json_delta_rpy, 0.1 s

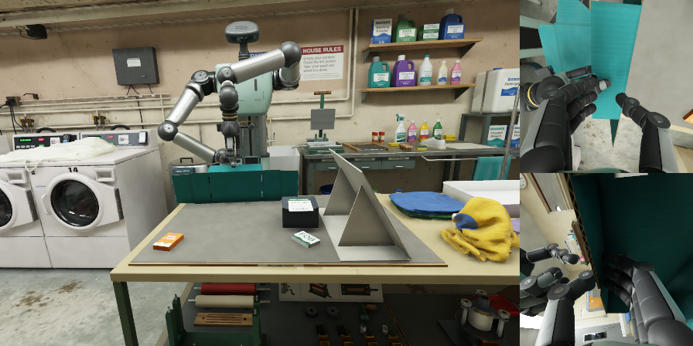R 492 -29 978, 93 37 -8, -9 0 -100, 0, tips 0 -14 143, 23 2 144, 0 1 143, -23 0 144. L 508 -29 1042, -16 -4 -99, 99 4 -17, 27, tips 0 23 145, 23 -22 146, 0 -22 146, -23 -22 146. Base. Camera 1567 146 1222, -97 -6 -24, -5 100 -4

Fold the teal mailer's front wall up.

{"right": {"position": {"x": 0.2, "y": -0.6, "z": -0.1}, "thumb": {"thumb_x": 0.0, "thumb_y": 0.7, "thumb_z": -1.2}, "index": {"index_x": 0.0, "index_y": 0.9, "index_z": -0.6}}, "left": {"position": {"x": 0.3, "y": -16.6, "z": -4.2}, "rotation": {"roll": 0.4, "pitch": 0.1, "yaw": -0.8}}}
